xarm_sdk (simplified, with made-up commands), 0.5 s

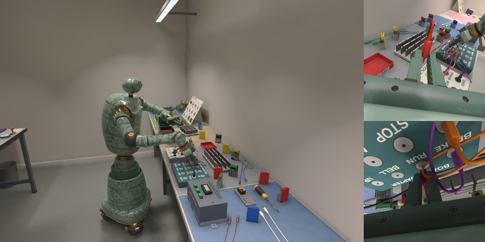R 634 -453 73, 55 1 -83, -1 100 1, 10. L 518 -86 221, 70 -69 -18, -71 -70 -5, 11. Base. Camera 597 -1725 730, -4 96 -28, 100 4 -1
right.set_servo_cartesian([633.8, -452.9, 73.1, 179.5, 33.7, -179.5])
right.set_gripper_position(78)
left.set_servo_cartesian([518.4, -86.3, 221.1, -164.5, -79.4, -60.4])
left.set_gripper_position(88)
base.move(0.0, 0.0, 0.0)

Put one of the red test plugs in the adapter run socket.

right.set_servo_cartesian([635.8, -452.6, 51.5, 179.5, 32.1, -179.5])
right.set_gripper_position(0)
left.set_servo_cartesian([518.3, -86.4, 221.2, -164.4, -79.4, -60.4])
left.set_gripper_position(3)
